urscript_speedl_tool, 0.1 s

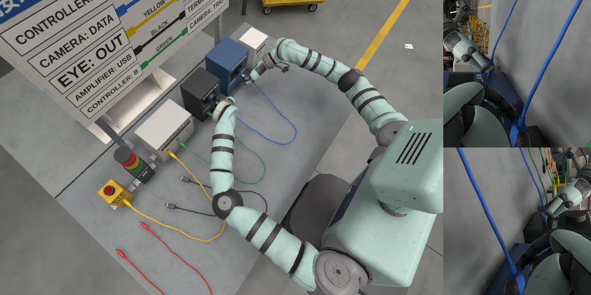R 129 777 652, -45 82 35, -62 0 -79, 6, tips 14 25 90, 15 51 91, 6 37 53. L 17 776 507, -45 82 35, -62 0 -79, 6, tips 14 -25 90, 15 -51 91, 6 -37 53. Base. Camera 821, 2 92 38, 100 -2 0

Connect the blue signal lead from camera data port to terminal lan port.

speedl(in_tool([-0.017, 0.003, 0.004, -0.02, 0.02, 0.01]), a=5) # right
rq_move(255) # right
set_thumb([0.000, 0.000, 0.000]) # right
set_index([0.000, 0.000, 0.000]) # right
set_middle([0.000, 0.000, 0.000]) # right
speedl(in_tool([-0.008, 0.002, 0.001, 0.00, 0.00, 0.00]), a=5) # left
rq_move(255) # left
set_thumb([0.000, 0.000, 0.000]) # left
set_index([0.000, 0.000, 0.000]) # left
set_middle([0.000, 0.000, 0.000]) # left
set_base([0.000, 0.000, 0.00])
